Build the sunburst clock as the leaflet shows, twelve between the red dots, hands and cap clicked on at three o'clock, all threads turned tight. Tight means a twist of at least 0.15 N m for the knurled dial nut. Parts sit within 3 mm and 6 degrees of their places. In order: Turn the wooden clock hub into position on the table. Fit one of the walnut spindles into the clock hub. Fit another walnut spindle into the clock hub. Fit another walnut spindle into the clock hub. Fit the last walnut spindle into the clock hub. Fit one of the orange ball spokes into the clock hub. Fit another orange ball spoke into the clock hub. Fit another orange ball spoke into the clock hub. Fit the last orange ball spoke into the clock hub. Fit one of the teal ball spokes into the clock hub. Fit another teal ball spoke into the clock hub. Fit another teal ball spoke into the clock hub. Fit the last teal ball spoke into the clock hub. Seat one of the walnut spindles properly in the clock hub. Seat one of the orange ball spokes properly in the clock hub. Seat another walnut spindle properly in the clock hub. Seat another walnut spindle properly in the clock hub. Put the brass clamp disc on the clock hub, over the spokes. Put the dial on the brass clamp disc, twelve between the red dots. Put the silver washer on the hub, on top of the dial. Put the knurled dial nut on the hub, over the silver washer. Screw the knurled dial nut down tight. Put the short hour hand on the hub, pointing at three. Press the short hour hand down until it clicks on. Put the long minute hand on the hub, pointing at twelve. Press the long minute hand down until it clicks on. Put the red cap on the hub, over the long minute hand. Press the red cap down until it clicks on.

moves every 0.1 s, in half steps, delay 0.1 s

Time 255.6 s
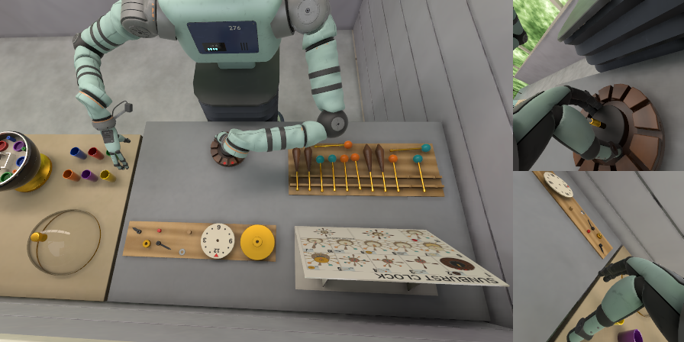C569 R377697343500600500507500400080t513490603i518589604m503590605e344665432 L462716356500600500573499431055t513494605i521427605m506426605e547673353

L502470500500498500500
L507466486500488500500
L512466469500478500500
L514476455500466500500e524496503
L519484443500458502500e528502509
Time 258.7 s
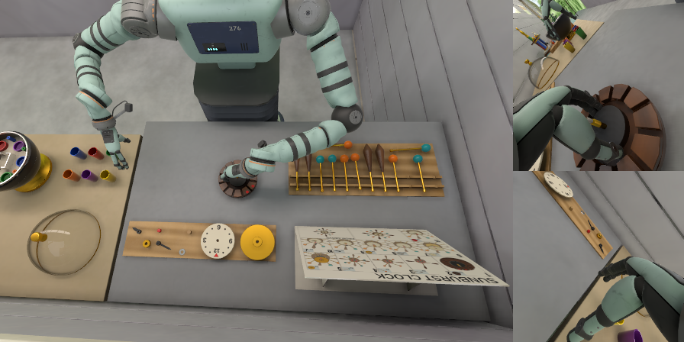C569 R377697343500600500507500400080t513490603i518589604m503590605e344665433 L470716326500600500600500502059t513497605i520425605m506426605e559672357

Lt500501500i500498500m500497500
Lt500506500i500495500m500493500
Lt500507499i500495500m500491500
Li500497500m500490500
Lt499508499i500497500m500489499
L502496502m500489499
L502484502t499510499m499488499
L500468500i499497500
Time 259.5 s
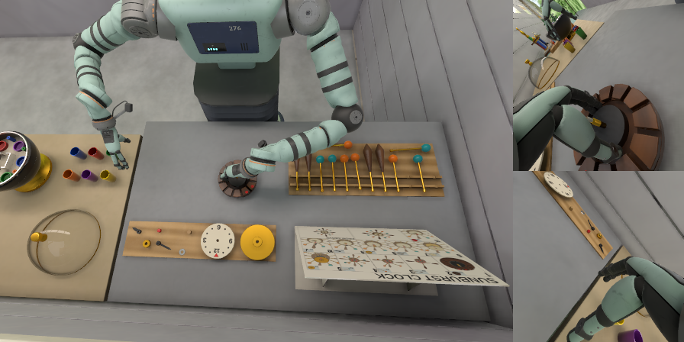C569 R377697343500600500507500400080t513490603i518589604m503590605e344665432 L471715326500600500600500502062t512496605i520421606m506421605e559672357

L502448500t500509498i499500500m500491499
L502432502t501500500i500502500m500503500
L502438502t501496501m500506501
L502454502m500507501
L500474502m500506501
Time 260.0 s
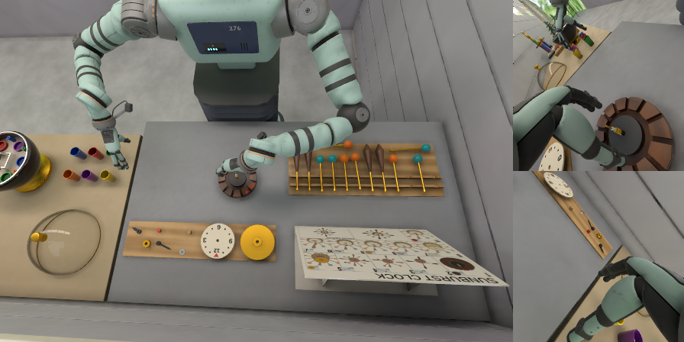C569 R377697343500600500507500400080t513490603i518589604m503590605e344665433 L471700326501600500600499502070t513502605i520422606m505417605e561664352

Lt500498500m500501500
Lt500485501i499507501m500506500
Lt500499500i500500499m500502500
Lt500494500i500503500m500504500
L502494502500502502500t500504499i500498499
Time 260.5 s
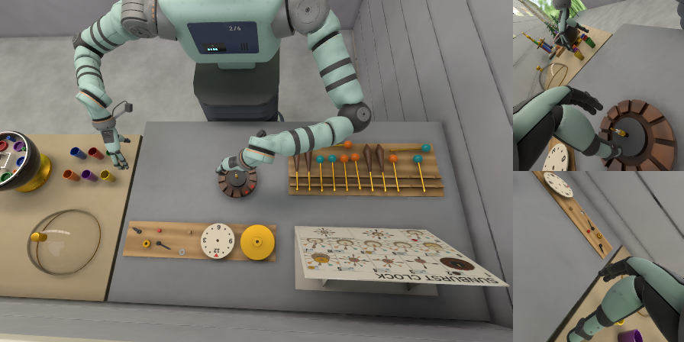C569 R377697343500600500507500400080t513490603i518589604m503590605e344665432 L470700326501600500600499502059t513494605i520425606m505422606e560663352

L502492504500504502500t500493500i500504501m500505500
Lt500504500i500499500m500501500
L502496502
hold
Lt500502499
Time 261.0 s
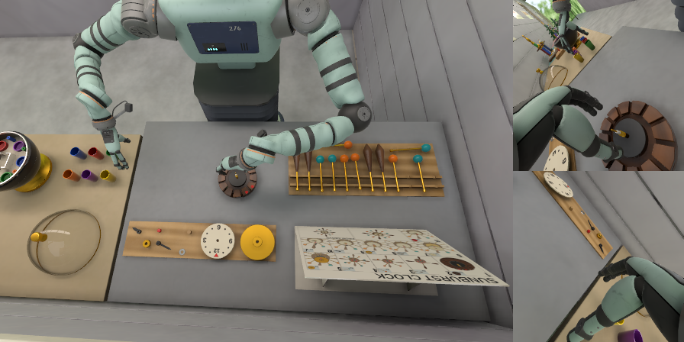C569 R377697343500600500507500400080t513490603i518589604m503590605e344665433 L470699326500600500600500500061t513497605i520424606m505424605e561663352

L502500502
L502512502
L502528502
L502542500e493532518
L502548502
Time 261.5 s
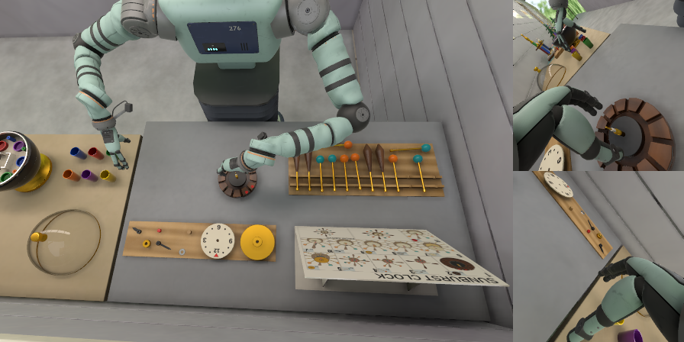C569 R377697343500600500507500400080t513490603i518589604m503590605e344665433 L471705326500600501600500500061t513498604i520424605m505424605e560667354

L502546502
L500540502
L500532502
L502522502
L502510502
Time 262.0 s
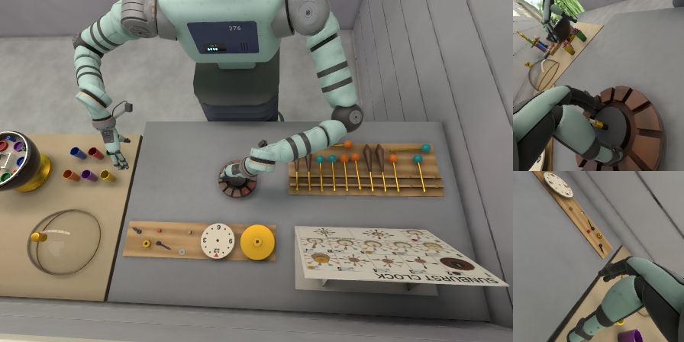C569 R377697343500600500507500400080t513490603i518589604m503590605e344665433 L470716326500600500600500500060t513497604i520424605m505424605e558673357

L502502502
hold
Lt500499500i500502500m501500500
Li500508500
Lt500494500i500502500m500503500
Lt501480499i499507500m500509499
Lt502467495i499513500m500515498
Lt502464493i499516499m500517497
Lt502464492i499518499m500519497
hold
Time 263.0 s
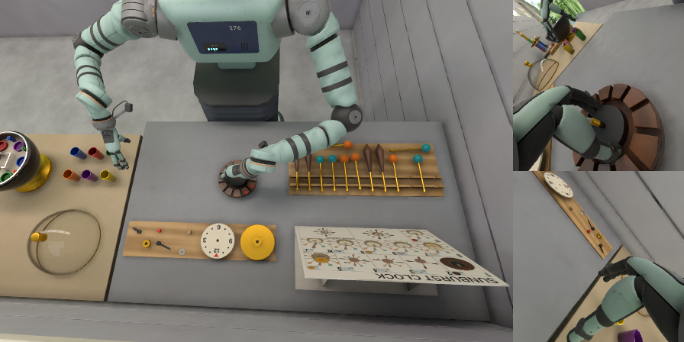C569 R377697343500600500507500400080t513490603i518589604m503590605e344665432 L470716326500600500600500500055t513494605i521426605m505426605e558673357

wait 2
L502492502
L502484502
L500476502
L500472504
L495464514
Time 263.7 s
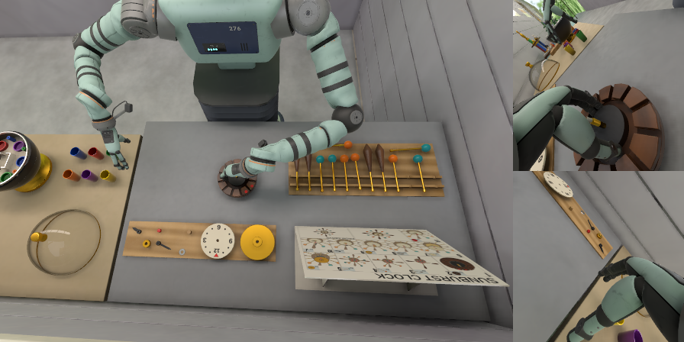C569 R377697343500600500507500400080t513490603i518589604m503590605e344665433 L470713326500600500600500500055t513493605i521426606m505426605e559671356

L489462525
L480474539
L475486551
L476492549
L482496541500500500500
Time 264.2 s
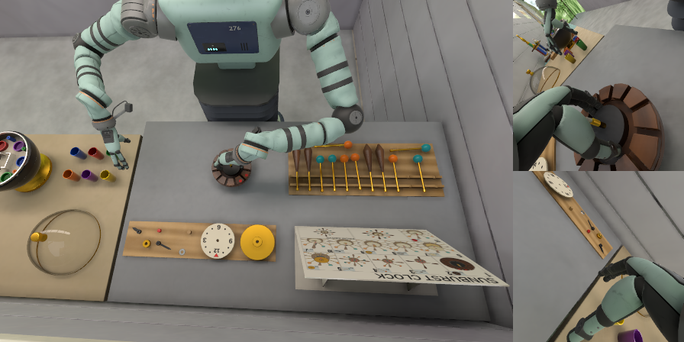C569 R377697343500600500507500400080t513490603i518589604m503590605e344665433 L465708335500600500600500500055t513493605i521426606m505426605e558670355

L487498529
L491498520
Lt504465492m500519496
L502496504
hold
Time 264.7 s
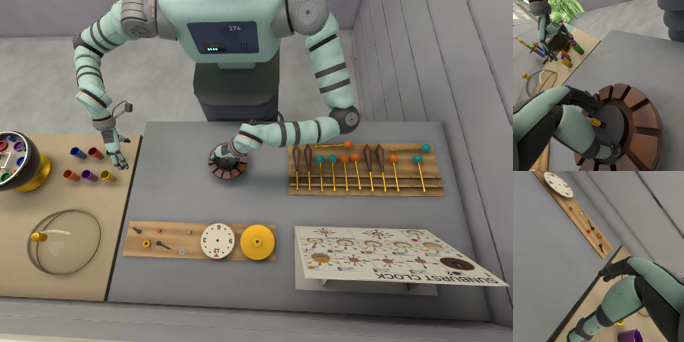C569 R377697343500600500507500400080t513490603i518589604m503590605e344665432 L462708340500600500600500500055t514494605i521426606m505426605e556672356

hold
L502508502
L502520502
L502520500
L502518500498500502500e497518514
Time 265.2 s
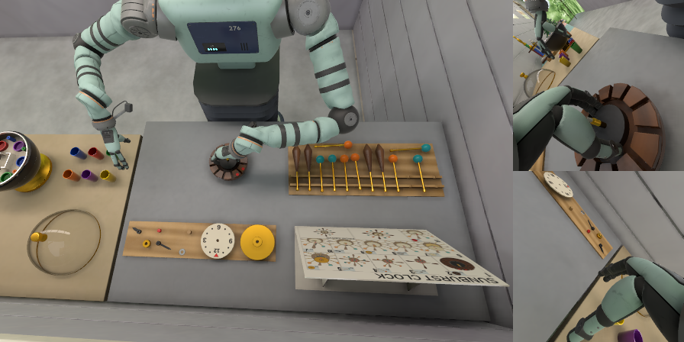C569 R377697343500600500507500400080t513490603i518589604m503590605e344665433 L463713340500600500600500500055t514494605i521426606m505426605e556674357

L502514502
L502512502t501473495i498514499m500514497
Lt500491500i499505500m500505500
L502498502t500501500i500499500m500499500
Lt500501500
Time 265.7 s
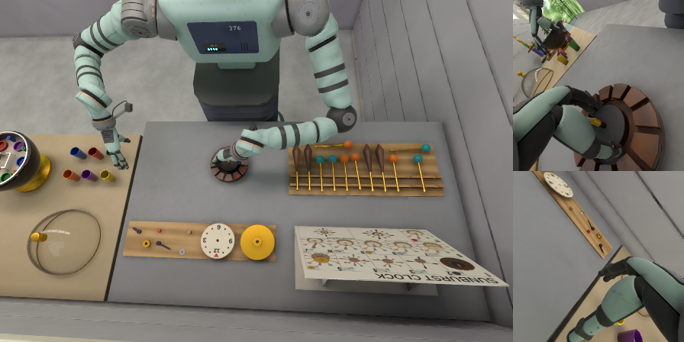C569 R377697343500600500507500400080t513490603i518589604m503590605e344665433 L462716340499600499600501500058t514495605i521425605m505425606e556677359

Lt500501500i500498500m500498500
Lt500501500i500498500m500497500
Lt500506500i500494500m500493500
Lt499508500m500492500
Li499496500m500491500
Lt499509498i499496499m500491499
L502496502t499509498i499498499m500496499
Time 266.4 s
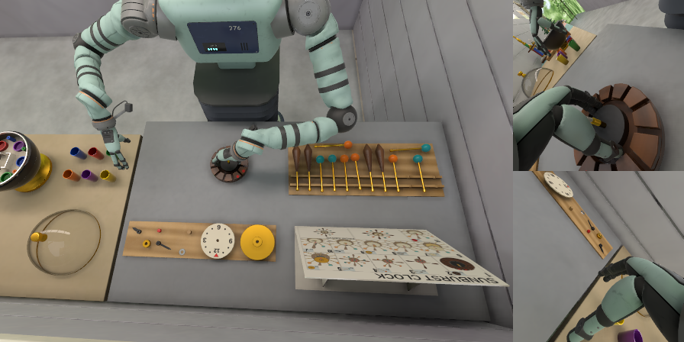C569 R377697343500600500507500400080t513490603i518589604m503590605e344665432 L463716340499600499600501500061t513495606i520421606m505423606e556677359

L502484502t499500500i499500500m500502500
L502468502t500489500i499506501m500509499
L502448502t501482499i500509500m500510499
L502434502t500505499i501500499m500497500
L502438500i501496499
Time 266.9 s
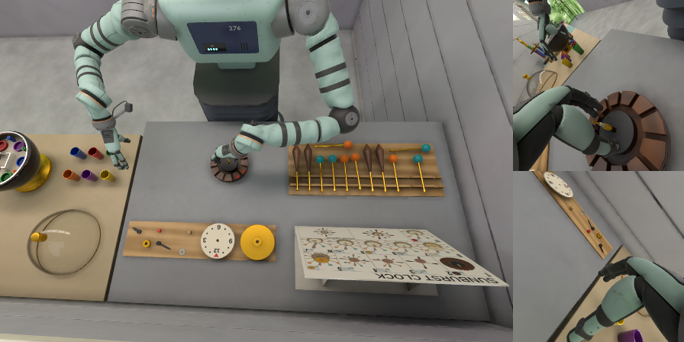C569 R377697343500600500507500400080t513490603i518589604m503590605e344665432 L463706340499600499600501500045t513486605i520427606m505429605e557671355

L500454500
L500474502
L502490502t500502500
hold
hold
L516494501t500497500i500503500m500503500
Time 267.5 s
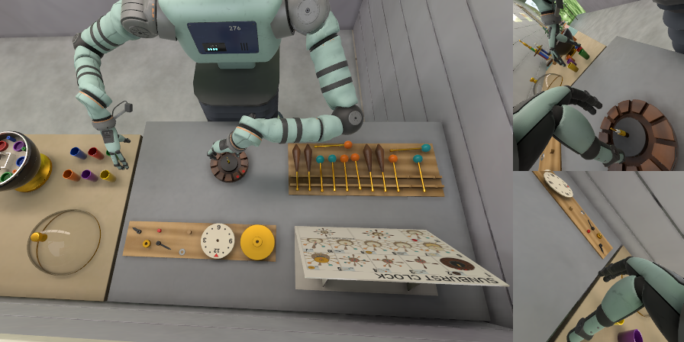C569 R377697343500600500507500400080t513490603i518589604m503590605e344665432 L463700340499600499600501500065t512500605i520422605m505421605e557668352

L536490500t500492500i500509500m500508500
L558490501t500489500i500512500m500512500e549492521
L580492500t500489500i500512500m500512500e566488533
L600494499t500489500i500512500m500512500e584478544
L612496498500502498500t500490500i500505500m500505500e591468557
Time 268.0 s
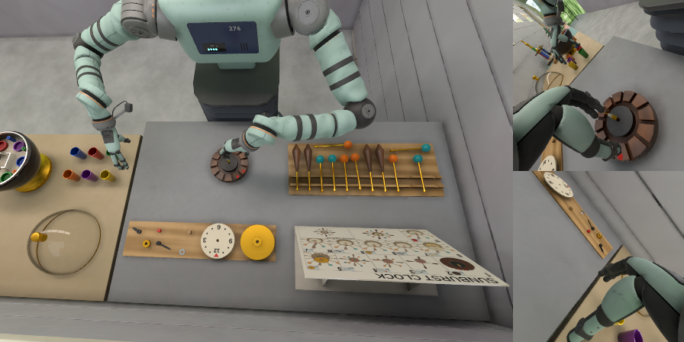C569 R377697343500600500507500400080t513490603i518589604m503590605e344665432 L477698340499600499600501500042t513489605i520435605m505434605e573664360

L618498498t500497500i500505500m500505500e589462565
L620496498t500497500m500503500e585456570
L622498498t500498499m500502499
L620498498t501486497i499507499m500507498
L620498498502502500500t500497500i500502500m500502500
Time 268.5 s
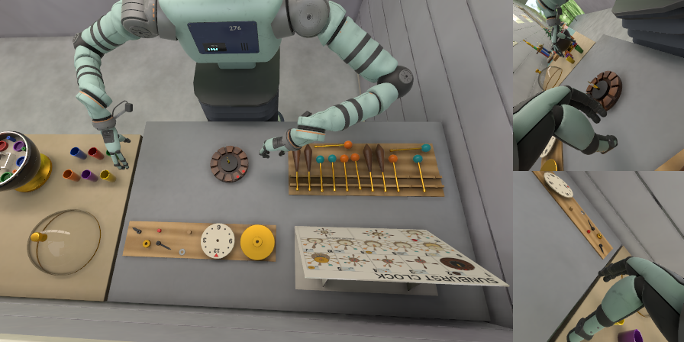C569 R377697343500600500507500400080t513490603i518589604m503590605e344665432 L510698339499600499600501499027t513481604i520441605m505441605e595651380

L620498496t501489498i499506499m500506499
L620498496t500505501i500496500m500497501
L620498498500502498500
L620498498t499507501
L620500496
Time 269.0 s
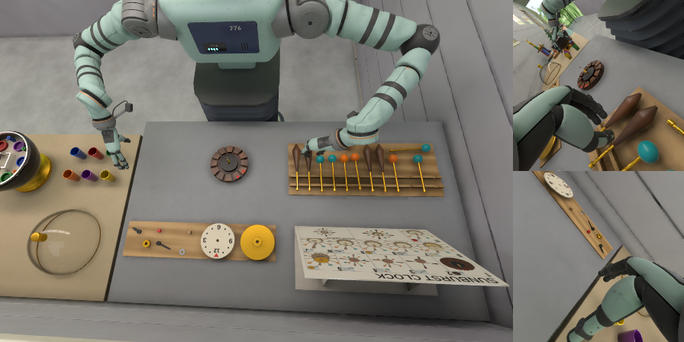C569 R377697343500600500507500400080t513490603i518589604m503590605e344665432 L542698339499600500600501498023t513478604i520442605m505442605e604636397

L620502498
L618504498
L610506498
L600508499
L582512500500502498500
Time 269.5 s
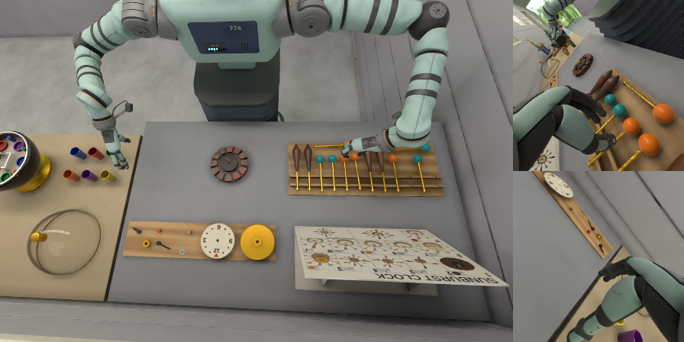C569 R377697343500600500507500400080t513490603i518589604m503590605e344665432 L574699338499600500600501498026t513480604i520441605m505441605e605631402

L562516501
L540518500
L520516501
L508508502
hold
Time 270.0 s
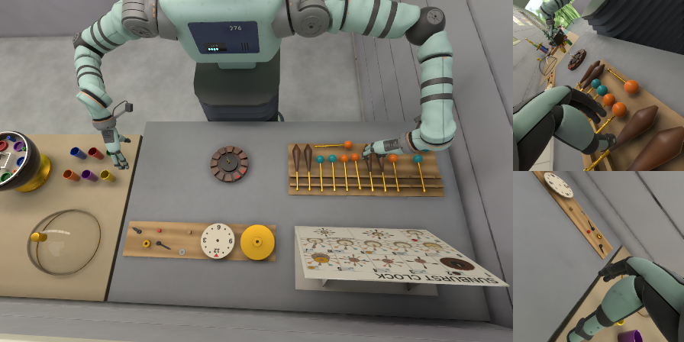C569 R377697343500600500507500400080t513490603i518589604m503590605e344665432 L586704337499600500600501497027t513480604i520441605m505441605e605636402

L500498502500500498500
hold
L500500502
L500514500
L500530498
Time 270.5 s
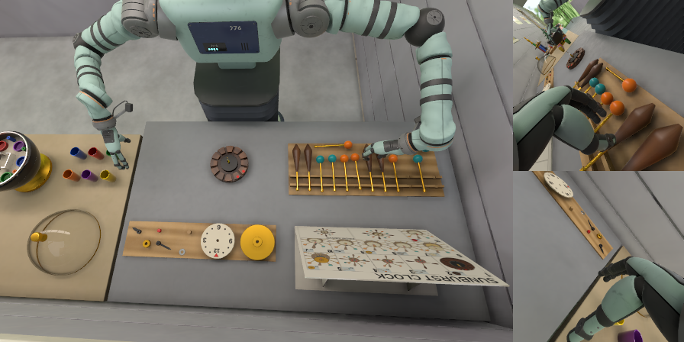C569 R377697343500600500507500400080t513490603i518589604m503590605e344665432 L586704338500600500600500497027t513480604i520441605m505441605e605636402

L500534498
L502532498
L500530500500502498500
L498524502
L500512502
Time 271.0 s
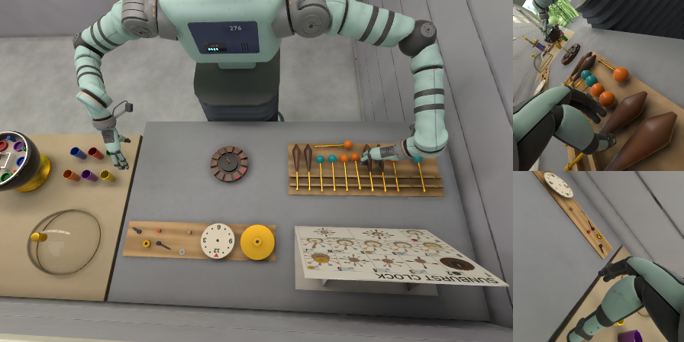C569 R377697343500600500507500400080t513490603i518589604m503590605e344665432 L587714337501600500600499496027t513480604i520441605m505441605e603645400

L500502502
hold
Lt500497500i500502500m500503500
Lt500495500i500504500m500505500
hold
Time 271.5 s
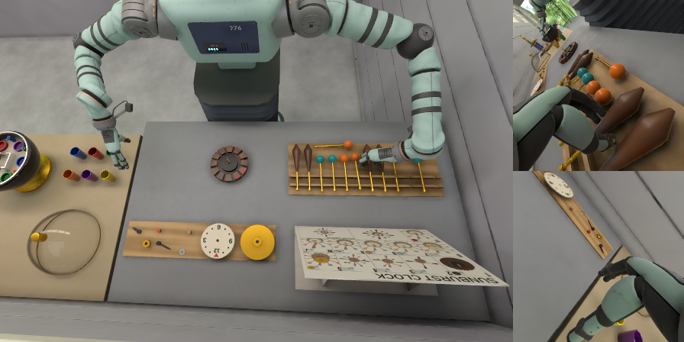C569 R377697343500600500507500400080t513490603i518589604m503590605e344665432 L587716337501600500600499496023t513478604i520442605m505443605e603645400

Lt500496500i500504500m500505500
Lt500497500i500504500m500505500
Lt500497500i500504500m500505500
Lt500501500i500502500m500505500
Lt500495499m500502499
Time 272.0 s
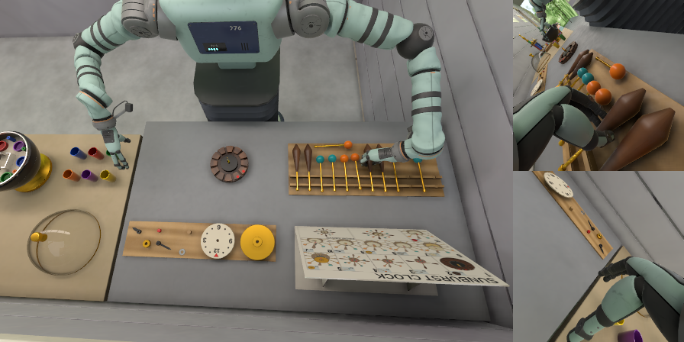C569 R377697343500600500507500400080t513490603i518589604m503590605e344665432 L587716337501600500600499496015t513476605i520447605m505449606e603645400

Lt501488496i499504498m500504497
Lt502482494i499506497m500505496
Lt502484495i499506498m500506497
Li499507498m500507497
hold
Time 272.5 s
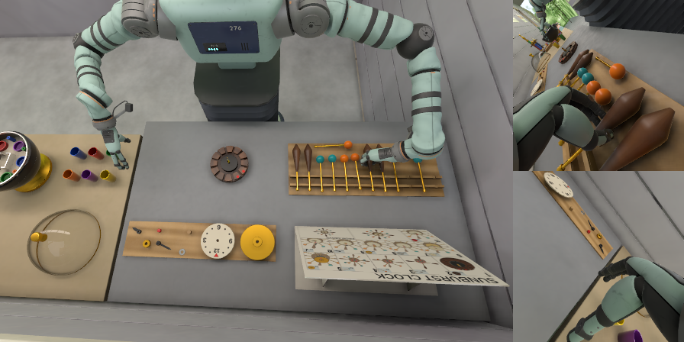C569 R377697343500600500507500400080t513490603i518589604m503590605e344665432 L587716337501600500600499496012t513473604i520447605m506449605e603645400

Li499508498
Lt501486495
L500494502
L500484502
L498474504
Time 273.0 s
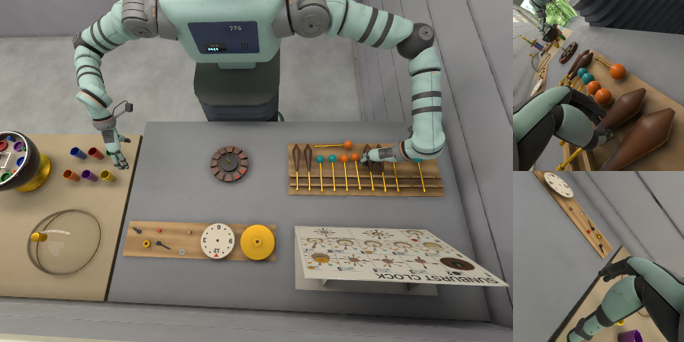C569 R377697343500600500507500400080t513490603i518589604m503590605e344665432 L587714337501600500600499496012t513473604i520447605m506449605e603644400

L490464505
L478456507500504500500
L443464517500512502500
L410478528500520502500
L392486533500524500500
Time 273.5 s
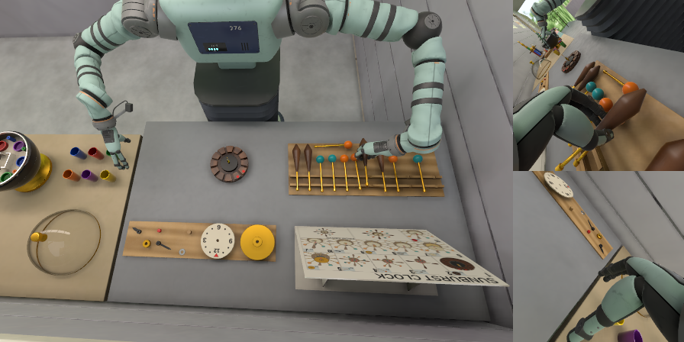C569 R377697343500600500507500400080t513490603i518589604m503590605e344665432 L575706340501600500599499488012t513473604i520447605m506449605e605637402

L382492534500526502500
L378494536500526502500
L378494536500526502500
L376496536500528502500
L376496536500528502500
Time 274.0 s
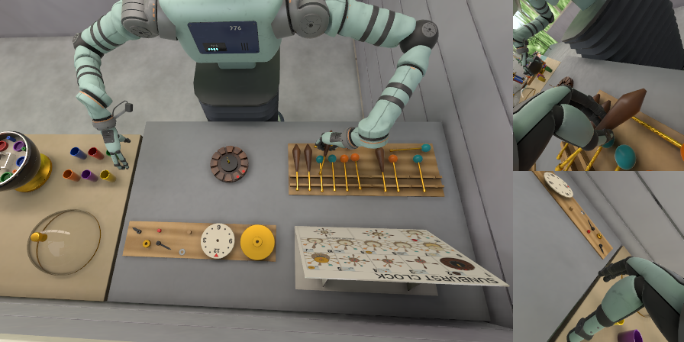C569 R377697343500600500507500400080t513490603i518589604m503590605e344665432 L542705349501600500593499463012t513473604i520447605m506449605e602644396

L378496534500526502500
L378498536500526504500
L378500536500526504500
L378502534500526502500
L384504532498526502500
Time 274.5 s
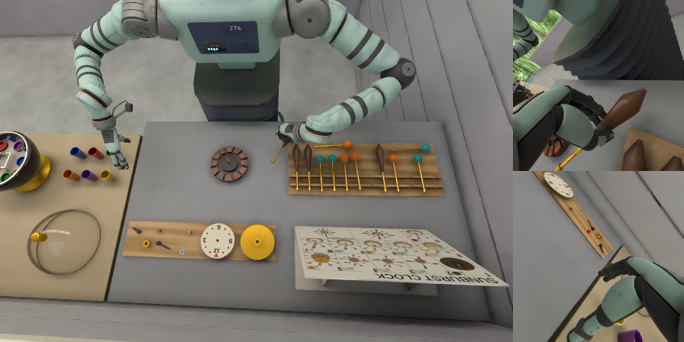C569 R377697343500600500507500400080t513490603i518589604m503590605e344665432 L509706358500600500581500442012t513473604i520447605m506449605e589661377

L396506531498522502500
L415510526500518502500
L435514521500514502500
L459516514500510502500
L480516509
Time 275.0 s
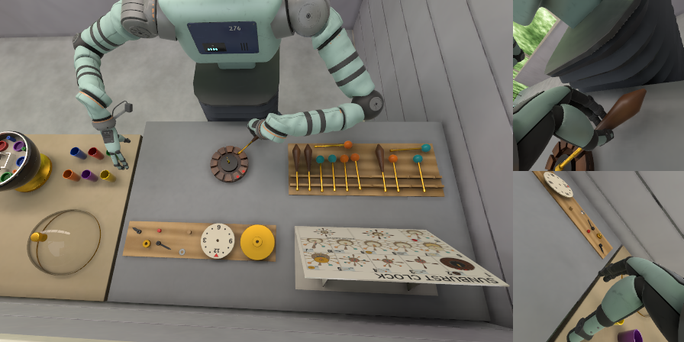C569 R377697343500600500507500400080t513490603i518589604m503590605e344665432 L488710364499600499571500429012t513473604i520447605m506449605e572671365

L492508506
hold
L502498502
hold
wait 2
L502506500504500496500
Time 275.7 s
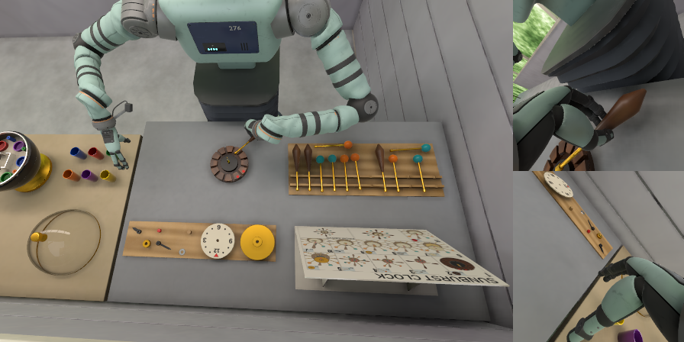C569 R377697343500600500507500400080t513490603i518589604m503590605e344665432 L486711365499600499571500429012t513473604i520447605m506449605e571672365

L502516498506500492500
L502518498504500494500
L502516500502500498500e492512506
L502514502e494514510
L502510502t501489497i500505498m499506498
